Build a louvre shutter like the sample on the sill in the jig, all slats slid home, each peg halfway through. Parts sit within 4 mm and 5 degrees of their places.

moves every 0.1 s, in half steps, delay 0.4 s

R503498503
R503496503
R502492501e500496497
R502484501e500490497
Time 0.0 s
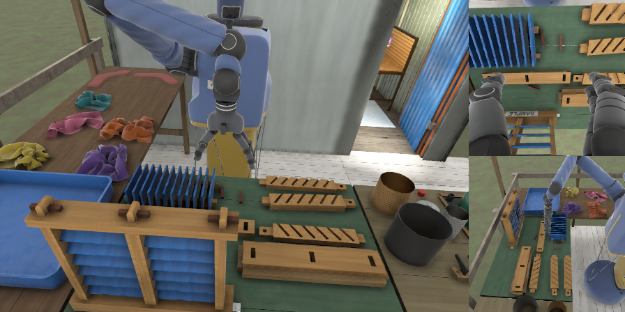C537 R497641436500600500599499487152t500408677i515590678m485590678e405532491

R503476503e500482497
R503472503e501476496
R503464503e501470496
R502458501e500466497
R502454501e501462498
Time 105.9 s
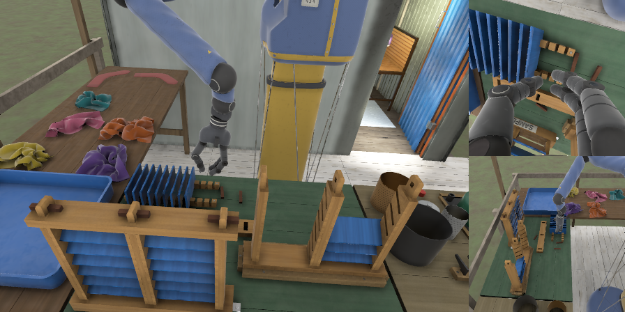C537 R478667456480598491597521510014t500481676i515518678m485518678e419528509

R491520508
R499506504
hold
R503496503
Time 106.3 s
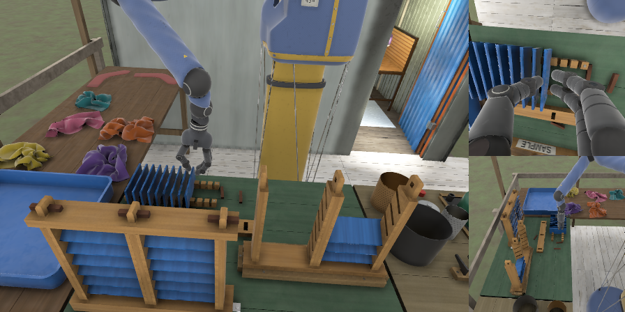C537 R466674463486599500599514496014t500481676i515518678m485518678e411530521

hold
hold
R503496500
hold
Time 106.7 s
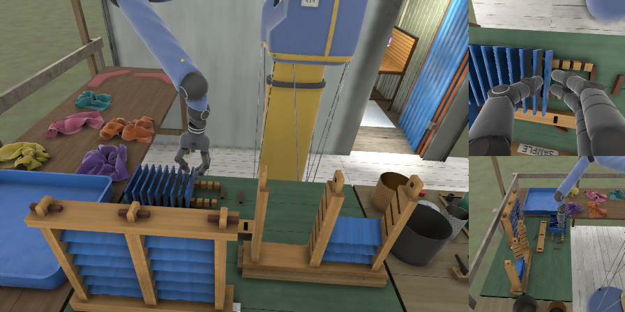C537 R465676463487599500599513495014t500481676i515518678m485518678e410531522

hold
hold
R503508503
R502520504500500503500
R502524504
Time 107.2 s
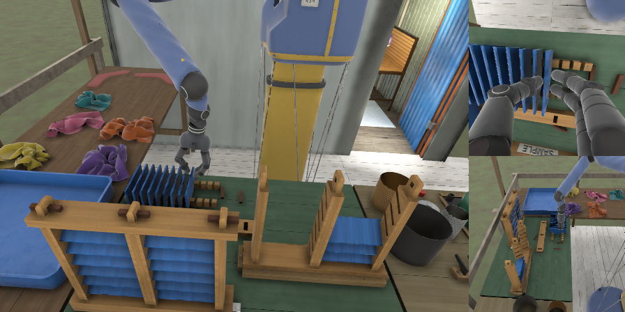C537 R465676463487599500599513495014t500481676i515518678m485518678e410531522

R503520503
R500514503
R500510503
R500504503
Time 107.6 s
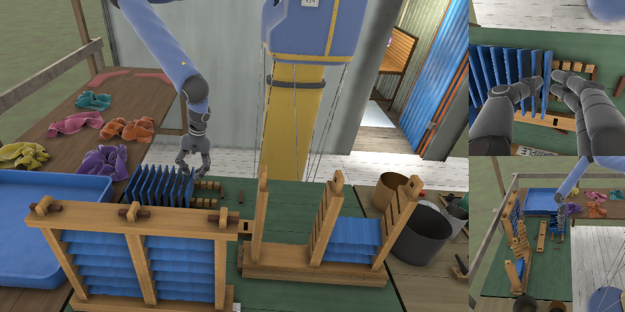C537 R465679463486599501599514495014t500481676i515518678m485518678e411532521

Rt500498501
Rt500502501i500496500m500497500
R500500503t500503501i500495500m500496500
Rt500504501i500495500
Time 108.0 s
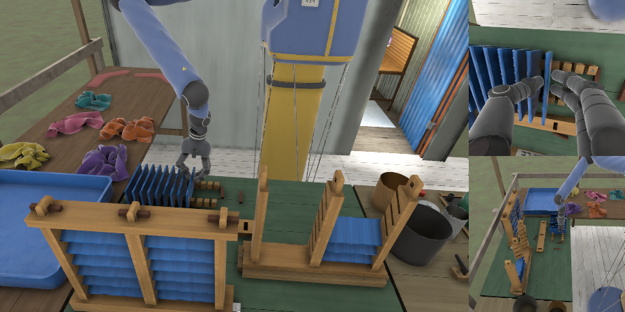C537 R465683463486599500599514495012t500483676i515518678m485518678e412534520

Rt500504500i500495500m500496500
Rt500499500i500500499m500495500
Rt500505498i500496498m500497499
Rt500513494i500490495m500492496
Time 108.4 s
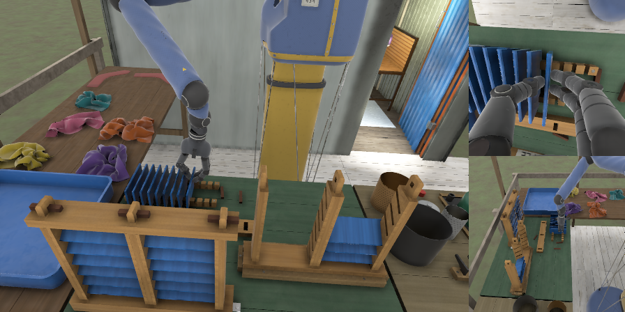C537 R465683463486599500599514495007t500486677i515515678m485515678e412535520

Rt500521490i500484494m500487494
R502492501t500522489i500483493m500485493
R502472501i500483493
R504450501m500484493e492474509
R513426500
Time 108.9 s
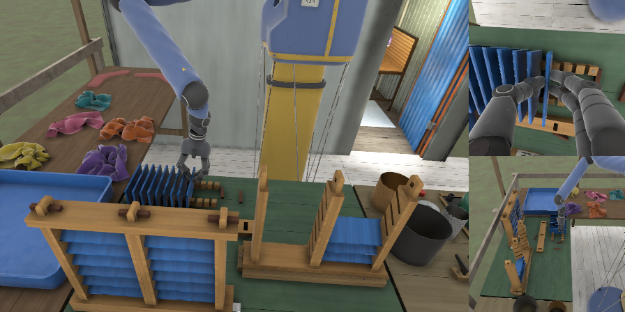C537 R465683463486599500599514495003t500487676i515513678m485513678e412535520

R521410497499498502500
R543414490496490505500
R564424478495482509500
R580448469491474513500e539482431
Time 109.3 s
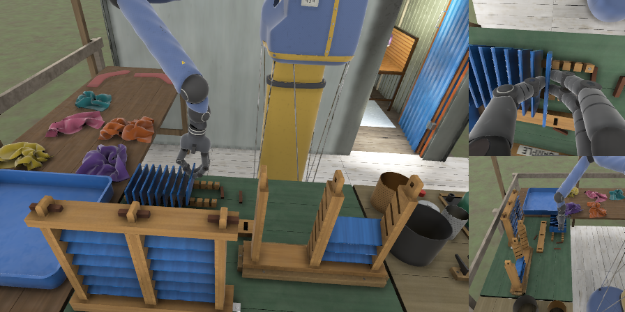C537 R465676463486599500599514495002t500489676i515513678m485513678e411532522

R588466462488470514500e547486421
R590472464487468515500e552492418
R588472465487468515500e559494419
R588474468487468515500e562496419
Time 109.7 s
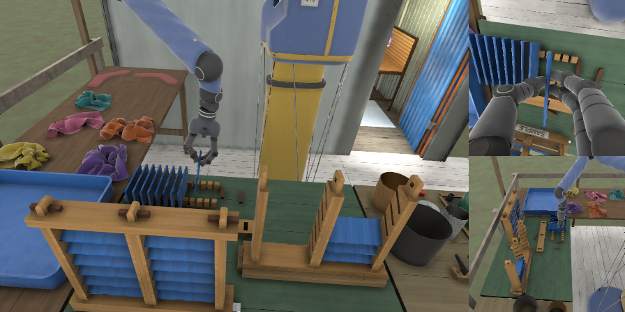C537 R475659460482598494598518504002t500489676i515513678m485513678e412525519

R590474467485468514500e565494422
R587476467485468514500e567498428
R587474464485468514500e571494430
R588474465485468514500
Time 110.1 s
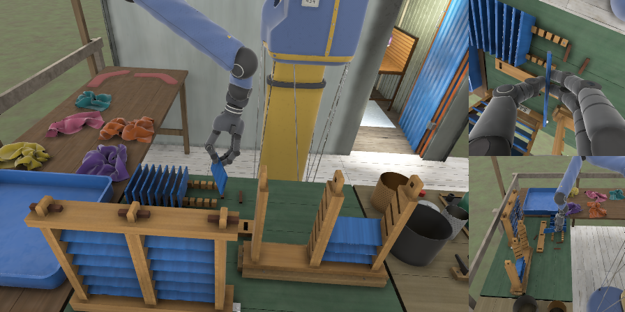C537 R494654451475595480592530525002t500489676i515513678m485513678e424523501

R588474465485468514500e579490436
R585474465487468515500e594466431
R583474466488470514500e593458438
R584474467487470512500e583476450
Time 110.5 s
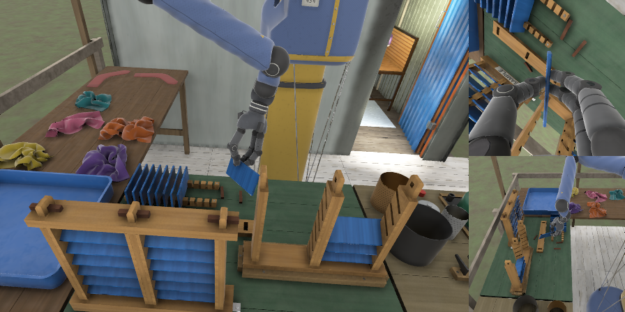C537 R512649443473589463580542542002t500489676i515513678m485513678e441521484

R584474467485468514500
R581474467485468514500e578482462
R581474467487470512500e592462461
R583474466485470514500e583468468
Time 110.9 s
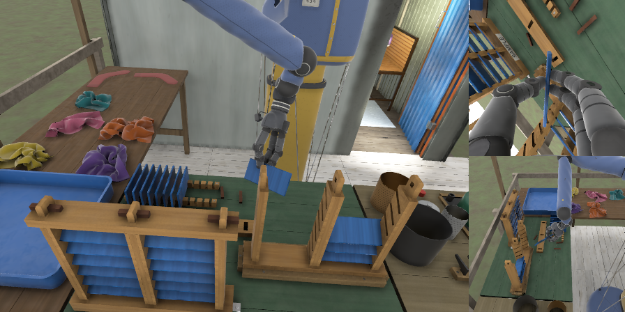C537 R531644435474582449564554555002t500489676i515513678m485513678e462514469

R585476465485468514500e565490477
R585476465487468512500e551494484
R584474467487468512500
R584474464485468514500
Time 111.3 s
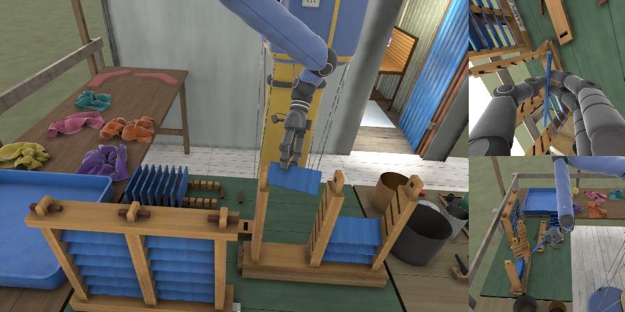C537 R548638427480574436544565561002t500489676i515513678m485513678e483509459

R583476466485468514500e511514496
R573482465488470511500
R558492463489476506500
R540502463492484503500e475514505
